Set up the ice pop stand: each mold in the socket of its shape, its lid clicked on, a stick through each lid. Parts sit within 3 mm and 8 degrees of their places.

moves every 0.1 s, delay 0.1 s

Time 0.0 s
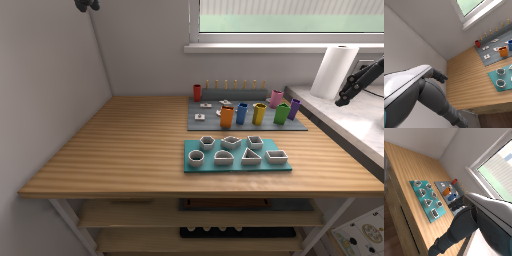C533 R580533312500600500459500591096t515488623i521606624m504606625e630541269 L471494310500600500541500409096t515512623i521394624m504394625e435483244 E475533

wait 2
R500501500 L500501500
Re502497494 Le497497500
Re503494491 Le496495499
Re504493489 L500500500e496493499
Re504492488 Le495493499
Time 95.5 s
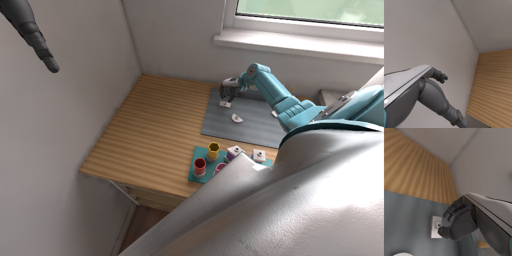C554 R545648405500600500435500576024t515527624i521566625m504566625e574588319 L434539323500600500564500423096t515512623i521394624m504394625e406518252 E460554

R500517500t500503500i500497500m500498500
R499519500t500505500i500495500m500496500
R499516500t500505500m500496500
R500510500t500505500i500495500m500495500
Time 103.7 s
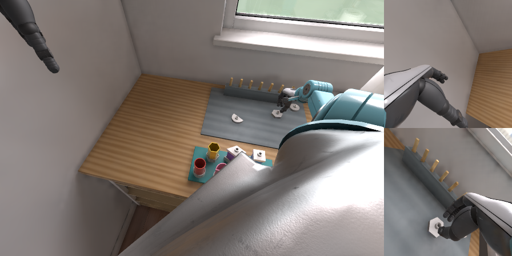C554 R609648388499600500511501599024t515527624i521567625m504567626e593591295 L434540323500600500564500423096t515512623i521394624m504394625e406518252 E460554

R500501500
hold
hold
R500508500
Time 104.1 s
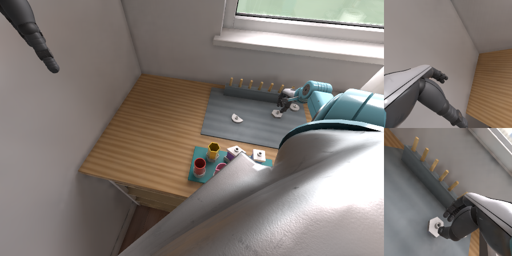C554 R609648388500600500511500599025t515527624i521567625m504567626e593591295 L434540323500600500564500423096t515512623i521394624m504394625e406518252 E460554

R500516500t500503500i500498500m500497500
R500519500t500505500i500493500m500494500
R500517500i500490500
R500510500t500504500i500496500m500494499
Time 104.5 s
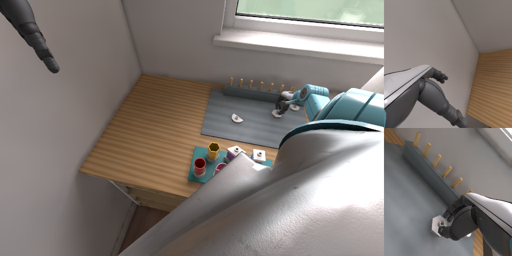C554 R609652388500600500511500599022t515528624i521566625m504565626e591592296 L434539323500600500564500423096t515512623i521394624m504394625e406518252 E460554

Rt500504500i500496500m500495500
Rt500504500i500499500
Rt500505500i499500500
R498500499500499500500t501506498i499496499m500499499
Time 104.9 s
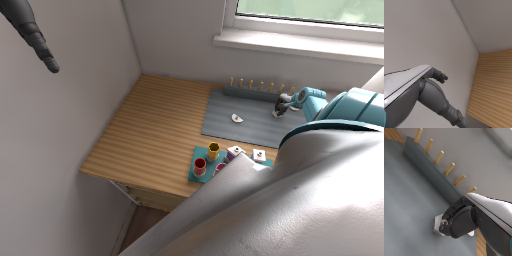C554 R609656388500600500511500599011t515533625i521559626m504558626e590592297 L434539323500600500564500423096t515512623i521394624m504394625e406518252 E460554

R489494492500493500500t501512496i499492497m500497498
R478486484500485500500t502515494i500488496m500495497
R468482477500478500500
R460482472500473500500t501514495i499489496
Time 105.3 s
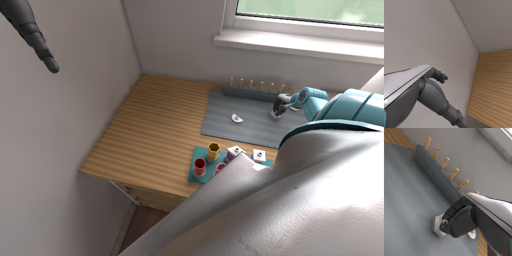C554 R606654386500600500503500600007t515535624i521559625m504557625e592592292 L434540323500600500564500423096t515512623i521394624m504394625e405518252 E460554

R456484469500470500500t501515495i499488495m501494498e510498474
R456485469499470501500
R456486469499470501500
R455486469499470501500
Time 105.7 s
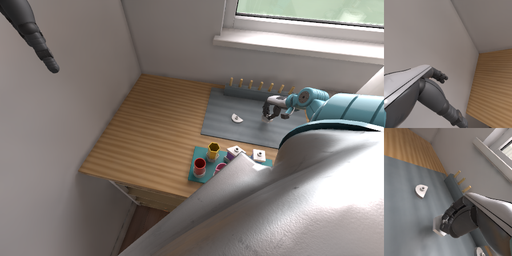C554 R587646373501600500460500592006t515536624i522557625m504556625e597591281 L434540323500600500564500423096t515512623i521394624m504394625e406518252 E460554

R455485469499470501500
R455485469499470500500
R455486469499469500500
R456486469499469501500
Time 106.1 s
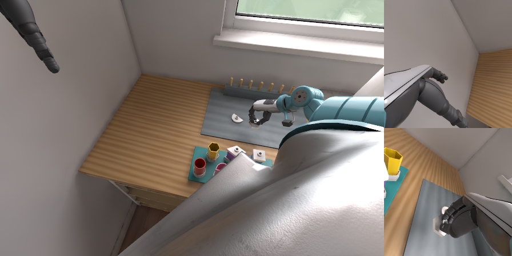C554 R568640360501600500425501566006t515536624i522557625m504556625e600588277 L434540323500600500564500423096t515512623i521394624m504394625e405518252 E460554

R456485469499470501500
R456485469499470501500
R455486469499470501500
R455487470499470501500
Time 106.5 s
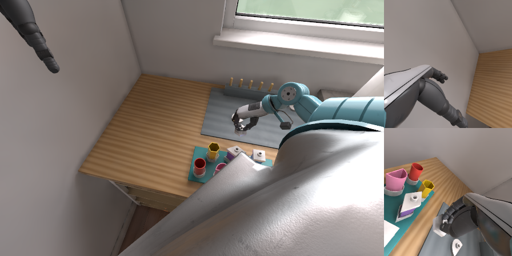C554 R549634347501600500404501528006t515536624i522557625m504556625e603585280 L434540323500600500564500423096t515512623i521394624m504394625e405518252 E460554

R455487470499470501500
R457488470499471501500
R464495475499476500500
R474501482500482500500
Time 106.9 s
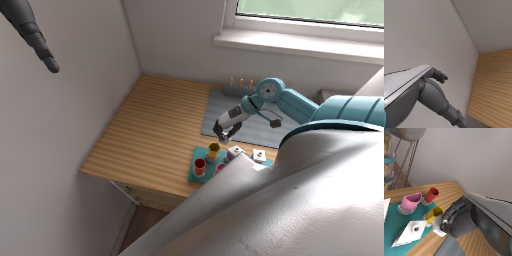C554 R530628334500600499401500485006t515536624i522557625m504556625e602583291 L434540323500600500564500423096t515512623i521394624m504394625e406518252 E460554

R486502490500490501500
hold
hold
hold
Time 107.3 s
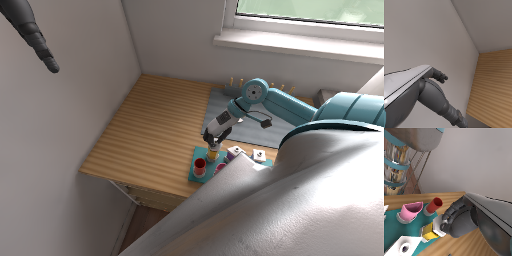C554 R523629329501600499405500468006t515536624i522557625m504556625e599583296 L434540323500600500564500423096t515512623i521394624m504394625e406518252 E460554

R500501501499502500500
R500501502499503500500
R500501502499504500500
R500502502499504501500t503515495i499490497m500496498
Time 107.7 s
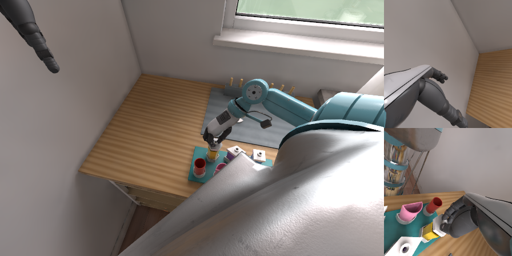C554 R523629329500600498404500470006t515536624i522557625m504556625e599584296 L434540323500600500564500423096t515512623i521394624m504394625e406518252 E460554

R500509501500503500500e497507494
R500516500
R500516500500500500500
R500513500t502513495
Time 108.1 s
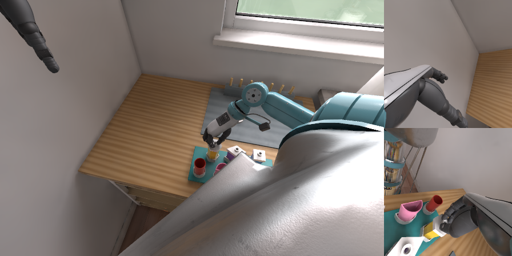C554 R523632330500600498403499474006t516536624i522557625m504556625e598586294 L434539323500600500564500423096t515512623i521394624m504394625e406518252 E460554

R500511500t502512496i498490496
R500508500i498491496m500497498
R500508500m500497499
Rt501515495i499491496m500496498
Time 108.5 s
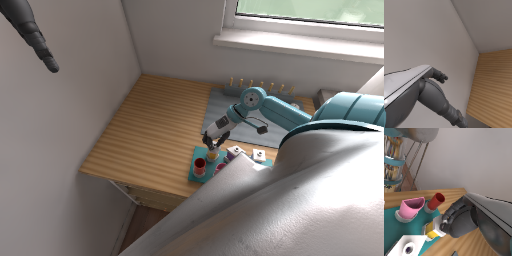C554 R522636330499600498403499474006t516535624i521557625m504556625e598587294 L434539323500600500564500423096t515512623i521394624m504394625e406518253 E460554

Rt501516494i499489496
hold
Rt501512496i500491497m500497499
R501504500t500504499i500497499m500499500
R501500500t500499500i500501500m500501500
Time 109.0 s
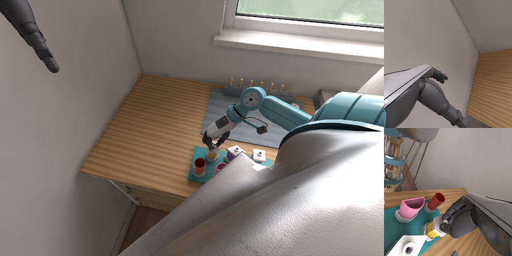C554 R522636330500600498403499474006t516535623i521557625m504556625e598587294 L434539323500600500564500423096t515512623i521394624m504394625e406518253 E460554

Rt500498500i500502500m500502500
R500500500t500498500i500502500m500502500
Rt500498500i500503500m500503500
Rt500497500i500504500m500504500
Rt501496500m500503500
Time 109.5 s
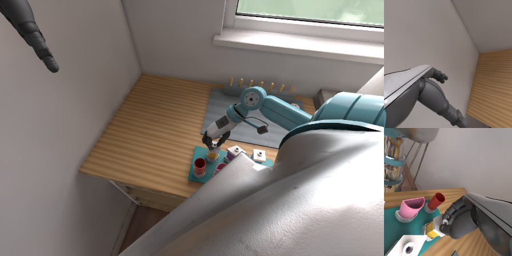C554 R523635330500600498403499474011t515533624i521560625m504558625e598586293 L434539323500600500564500423096t515512623i521394624m504394625e406518252 E460554

Ri500501500
Rt500498500
R501498501500501500500t500498500i500501500m500503500
R503488505500506500500i500502500m500504500
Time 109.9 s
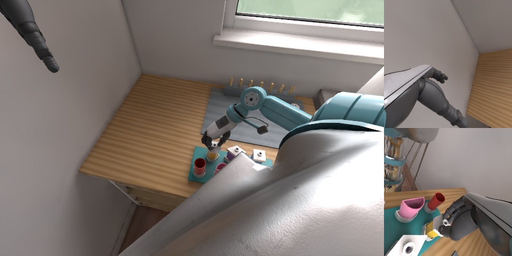C554 R523635330500600498403499474017t516530624i521563625m504561625e598586293 L434539323500600500564500423096t515512623i521394624m504394625e406518252 E460554

R507480511500512500500
R513485519500520500500t500499501
R518495526500525500500i500501501
R520503530500527499500i500501500
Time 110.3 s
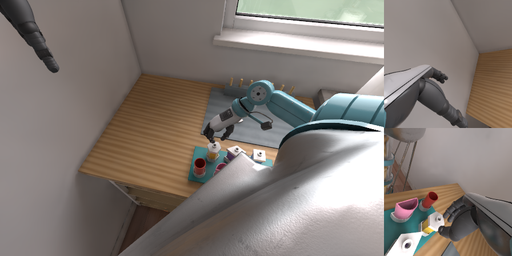C554 R526630335499600498400499491022t515528624i521565625m504565625e600585291 L434539323500600500564500423096t515512623i521394624m504394625e406518252 E460554

R520508531500527499500
R520510530500528500500
R520511530501528500500
R520511530501527499500e489512490
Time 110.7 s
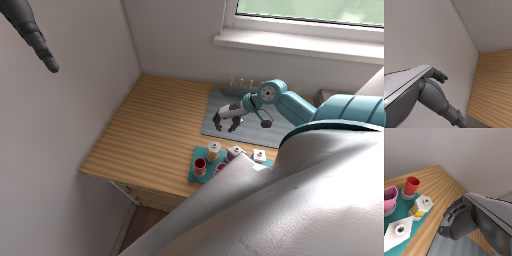C554 R534632347499600497405500532022t515528624i521565625m504565625e599587286 L434539323500600500564500423096t515512623i521394624m504394625e406518252 E460554

R519511530501527499500e487513494
R519511530501527499500e487513496
R519512530501528499500
R519511531501528499500
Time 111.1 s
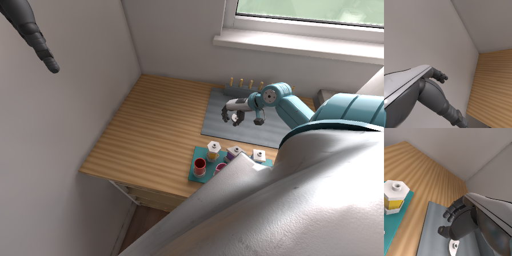C554 R542637359499600498422500563023t515528625i521566625m504565625e595593283 L434540323500600500564500423096t515512623i521394624m504394625e405518252 E460554

R519511530501527499500
R519512530501527499500
R518513529501526499500t500499500i500501500m500502500
R514515523501521499500
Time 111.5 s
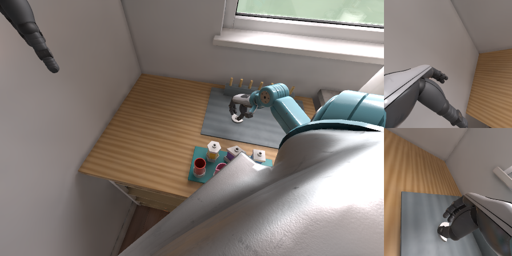C554 R550641371499600499453500588023t515528625i521566625m504565625e587598285 L434539323500600500564500423096t515512623i521394624m504394625e406518252 E460554

R510516516501515499500
R505511509501508499500
hold
hold
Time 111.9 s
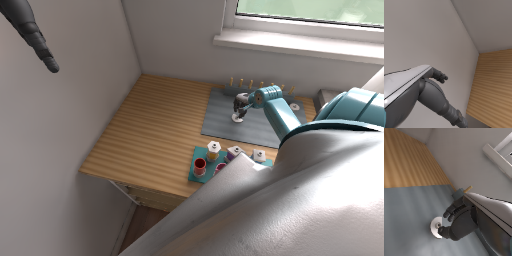C554 R556648380499600500480500598025t515527625i521566625m504567625e580602287 L434539323500600500564500423096t515512623i521394624m504394625e406518252 E460554

hold
R500508500
R500516500t500504500i500498500m501498500
R500519500t500506500i500493500m501492500
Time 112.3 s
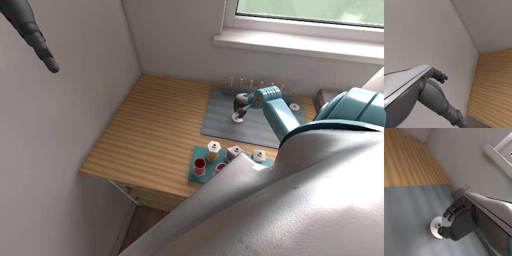C554 R556649380500600500480500598025t515527625i521567625m504567625e580602287 L434539323500600500564500423096t515512623i521394624m504394625e406518252 E460554

R500516500i500491500m500490500
R500509500t500505500i500496500m500496500
Rt500505500i500496500m500496500
Rt500501499i500499500m500501500
